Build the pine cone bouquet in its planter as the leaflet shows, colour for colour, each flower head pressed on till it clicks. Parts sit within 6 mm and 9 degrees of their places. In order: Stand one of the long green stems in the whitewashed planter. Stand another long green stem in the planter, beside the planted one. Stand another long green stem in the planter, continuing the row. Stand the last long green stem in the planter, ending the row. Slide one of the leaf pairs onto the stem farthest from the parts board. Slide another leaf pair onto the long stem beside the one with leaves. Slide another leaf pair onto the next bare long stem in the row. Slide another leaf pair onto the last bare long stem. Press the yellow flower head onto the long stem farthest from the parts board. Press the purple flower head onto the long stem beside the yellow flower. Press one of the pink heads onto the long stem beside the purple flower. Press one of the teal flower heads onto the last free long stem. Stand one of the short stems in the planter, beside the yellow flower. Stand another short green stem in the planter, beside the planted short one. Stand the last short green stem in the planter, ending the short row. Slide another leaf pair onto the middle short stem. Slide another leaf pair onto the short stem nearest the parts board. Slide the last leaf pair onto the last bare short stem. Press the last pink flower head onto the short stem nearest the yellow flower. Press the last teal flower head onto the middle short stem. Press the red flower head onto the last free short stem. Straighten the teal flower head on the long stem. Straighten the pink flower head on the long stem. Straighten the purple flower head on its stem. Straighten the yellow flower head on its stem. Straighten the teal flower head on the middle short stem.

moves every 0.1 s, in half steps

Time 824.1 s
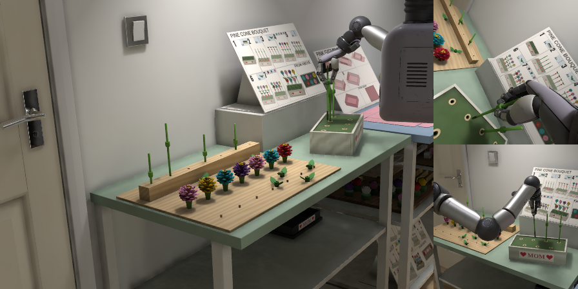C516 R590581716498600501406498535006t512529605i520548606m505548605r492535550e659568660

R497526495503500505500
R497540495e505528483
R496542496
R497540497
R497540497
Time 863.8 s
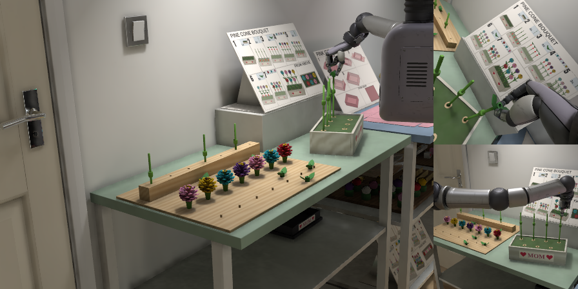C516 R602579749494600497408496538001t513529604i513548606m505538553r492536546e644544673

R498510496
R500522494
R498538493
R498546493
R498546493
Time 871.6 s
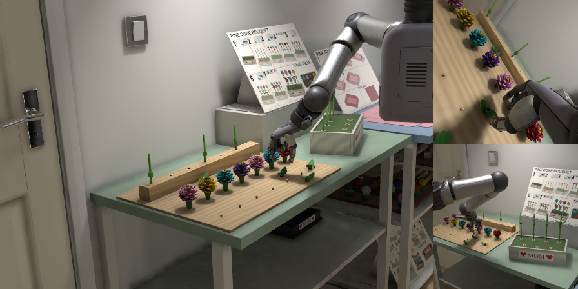C516 R543622637500600500410500544024t513514604i513565605m506536562r492534555e606535674

R503542494
R503556494t500505500
R501550496t500504500i500497500
R500532497t500503500i500497500
Rt500503500i500497500
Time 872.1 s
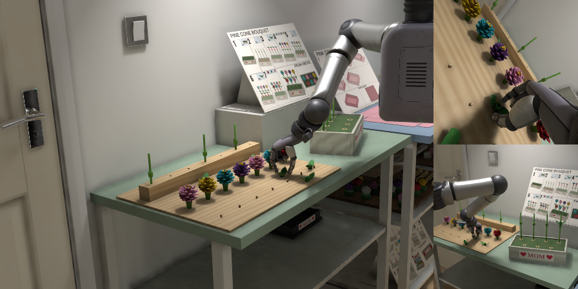C516 R544631637500600500410500544015t513521604i513560605m506536562r492534555e601540673

R501504499501498501500t500503500i500497500
R501500499t500504500i500497500
Ri500497500
Rt500503500i500497500
Rt500503500i500497500
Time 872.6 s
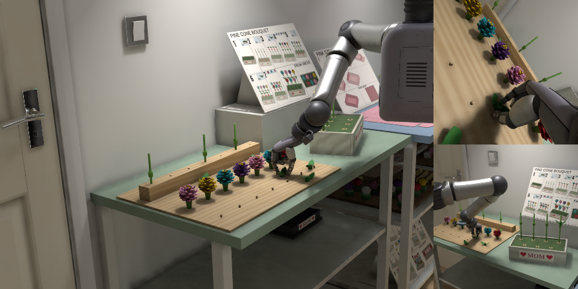C516 R544632637500600500410500543008t513525604i513555605m506536562r492534555e601540673

R499498499t500504500i500497500
Rt499504500i500497500
Rt499504500i500497500
Rt499504500i500496500
Rt500504500
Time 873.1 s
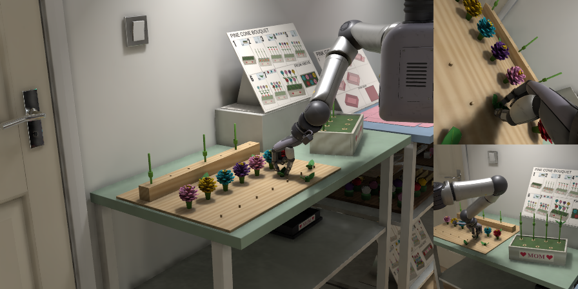C516 R544632637500600500410500543001t512530605i513551605m506536562r492534555e601540673

Rt500502499i500499499
Rt501506498i501495498m500500498r500500499
Rt501508497i501492497m500500497r500500497
Ri501493498
Ri501493498m500500497
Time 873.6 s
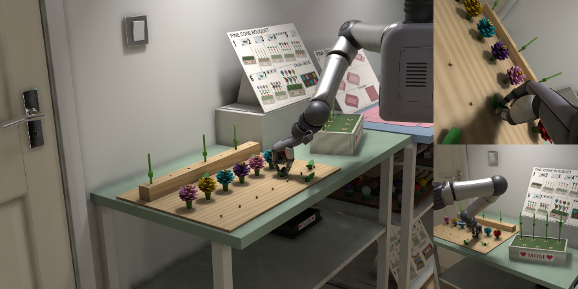C516 R544632637500600500410500543000t513532604i513550605m506536560r492534553e601540673

Rm500500497r500500498
R500494497r500500498
R500482497m500500497r500500498
R503460503
R512432519m500500497r500500498
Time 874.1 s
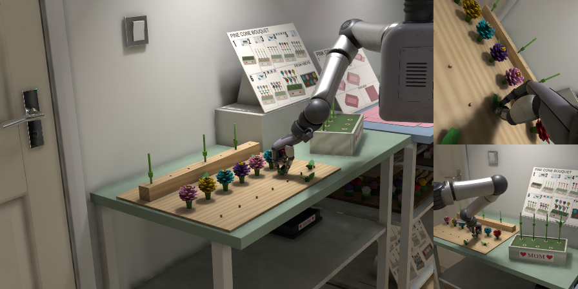C516 R544630637500600500410500543000t513532604i513551605m506537556r492534550e602539673

R522408538
R532396558501500499500
R539392570m500501499r500501499
R545394578
R547398580
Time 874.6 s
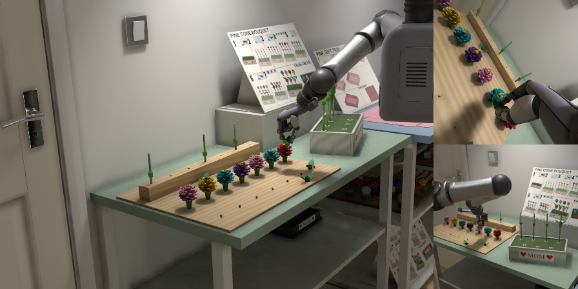C516 R550609649500600501410499544000t513532604i513551605m506537553r492535548e631536675

R550404582497498500500e657652447
R551410586t501506498r500501499e613638440
R558414595500498497500
R559418599
R561422603501498499500
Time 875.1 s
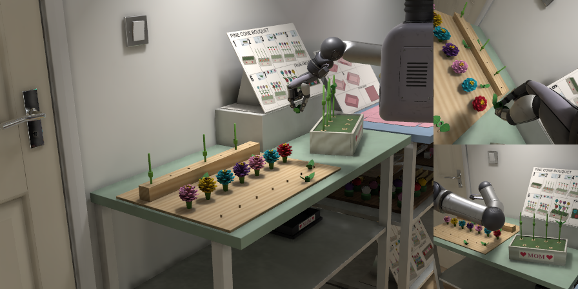C516 R560590667500600500409500542000t513532604i513550605m506537553r492536547e655561665

R560424607
R561428609501498499500
R560432610e500506497
R560436610500498497500e493500505
R561442611
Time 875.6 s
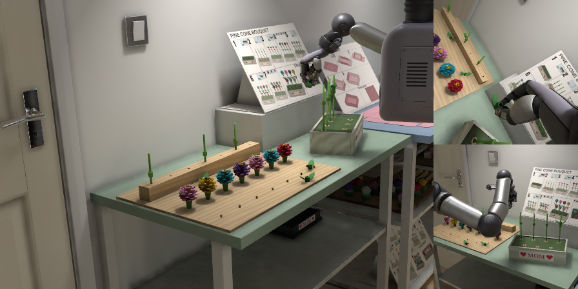C516 R573575690500600500409500541000t513532604i513550605m506537553r492536547e658565662

R563448613
R566456615
R566462618
R566474618501498501500
R565488617
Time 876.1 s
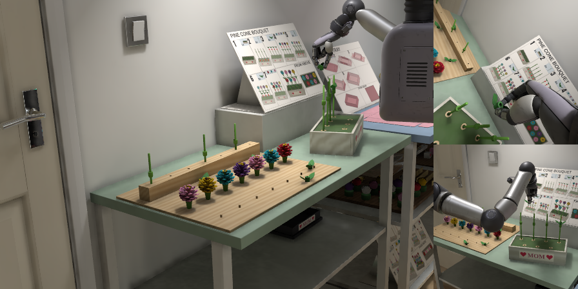C516 R586567715500600499408500540000t513532604i513550605m506537553r492536547e656560665

R558506609
R549528589501500499500
R535542563
R519546533
R508538512
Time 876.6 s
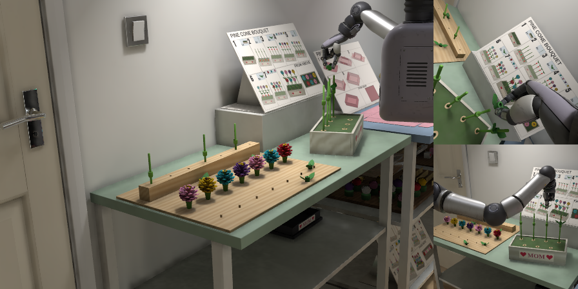C516 R596572733500600499408500539000t513532604i513550605m506537553r492536547e653556667

R501524501e500514497
hold
hold
hold
hold
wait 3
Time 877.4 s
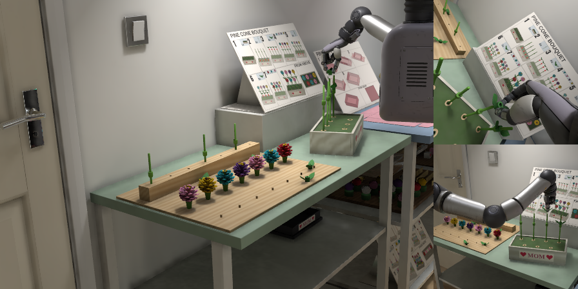C516 R596575733500600500408500540000t513532604i513550605m506537553r492536547e653558667

R497498497
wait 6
R499504499499500501500
R499510501496500502500
R499514501
R497512500
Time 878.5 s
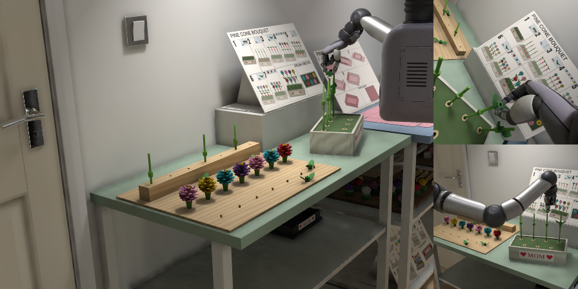C516 R596576733499600498408500540000t513532604i513550605m506537553r492536547e653558667

R497512500
R497510500
R499510499
R500508497
R500506497
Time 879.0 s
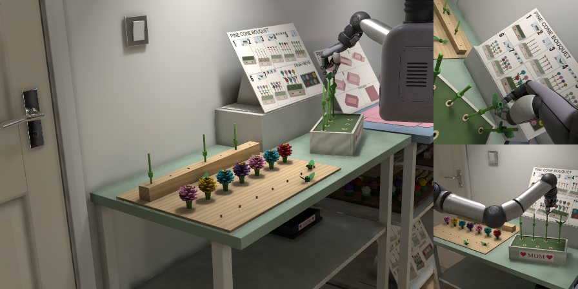C516 R595579733500600498408500540000t513532604i513550605m506537553r492536547e653558667

hold
hold
hold
R500510497
R501522496
R500538494
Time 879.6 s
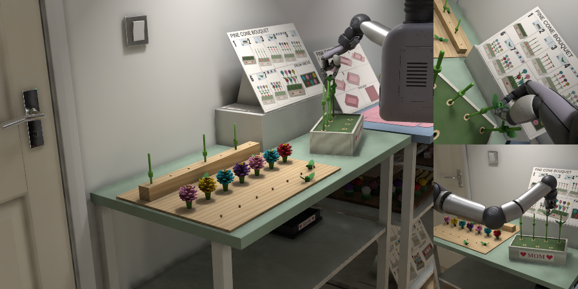C516 R596581733499600498408500540000t513532604i513550605m506537553r492536547e654559666

R500548494
R498548496
R500542497
R500528497
R500518497
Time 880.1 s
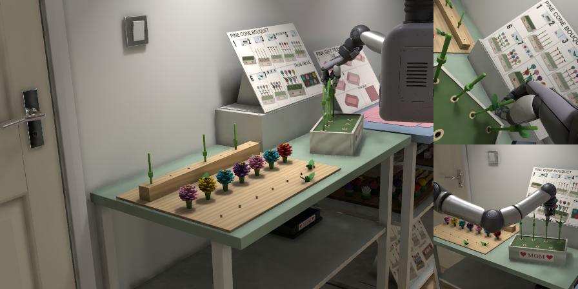C516 R596590733500600498408500540000t513532604i513550605m506537553r492536547e655562665

hold
hold
hold
Rt500505498i501494498
Rt500502500i500498500
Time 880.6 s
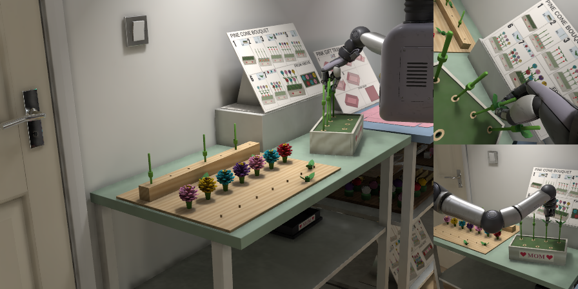C516 R596591733499600498408500540000t513531604i513550605m506537553r492536547e656562665

Rt500499500i500501500
Rt500498500i500502500
Rt500497500i500503500
Rt500496500i500504500
Rt500494500m500500501r500500501
Rm500499505r500499504
